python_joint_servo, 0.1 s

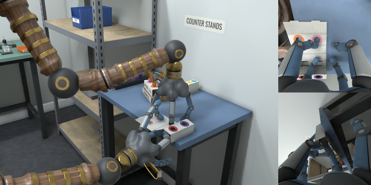R joints 69 13 -106 82 -44 20 -52, 661 125 825, 63 77 0, -74 61 -28, 0, tips 0 -8 176, 116 0 177, 0 9 177, -116 0 177. L joints -31 30 46 88 -23 -106 -114, 703 255 822, 1 3 -100, 11 99 3, 65, tips 0 42 179, 42 0 178, 0 -42 179, -42 0 179. Torso joints 411. Base. Camera 591 -729 1366, -2 91 -40, 100 3 0
right.servo_j([1.209, 0.218, -1.841, 1.423, -0.767, 0.349, -0.903])
right.gripper.move(0.000)
right.move_thumb(0.000, -0.008, 0.176)
right.move_index(0.116, 0.000, 0.177)
right.move_middle(0.000, 0.009, 0.177)
right.move_ring(-0.116, 0.000, 0.177)
left.servo_j([-0.546, 0.519, 0.802, 1.528, -0.408, -1.858, -1.997])
left.gripper.move(0.065)
left.move_thumb(0.000, 0.042, 0.179)
left.move_index(0.042, 0.000, 0.178)
left.move_middle(0.000, -0.042, 0.179)
left.move_ring(-0.042, 0.000, 0.179)
torso.move(0.411)
base.move(0.000, 0.000, 0.000)

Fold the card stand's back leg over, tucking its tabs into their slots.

right.servo_j([1.209, 0.213, -1.838, 1.422, -0.774, 0.351, -0.916])
right.move_thumb(-0.002, 0.004, 0.168)
right.move_index(0.116, 0.000, 0.176)
right.move_middle(0.004, -0.025, 0.148)
left.servo_j([-0.555, 0.505, 0.795, 1.513, -0.423, -1.829, -1.977])
left.gripper.move(0.092)
left.move_thumb(0.000, 0.043, 0.179)
left.move_middle(-0.004, -0.068, 0.185)
